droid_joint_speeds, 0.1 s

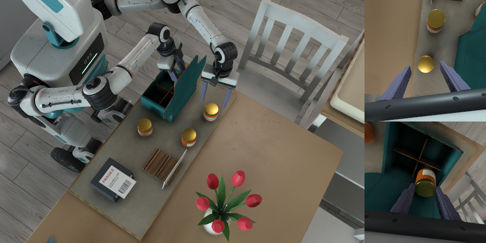R joints 117 -14 -96 73 -81 82 -102, 448 165 154, 34 5 -94, -16 99 0, 53. L joints 111 20 -110 54 -58 84 -49, 605 137 138, 3 -20 -98, -99 -17 0, 76. Torso joints 202. Base. Camera 767 -545 1428, -16 38 -91, 89 45 3

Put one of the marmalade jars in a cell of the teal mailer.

[-0.25, -0.02, -0.25, 0.17, -0.22, -0.27, 0.21, 0.67, 0.00, 0.00, 0.00, 0.00, 0.00, 0.00, 0.00, 0.41, 0.000, 0.000, 0.000, 0.00]
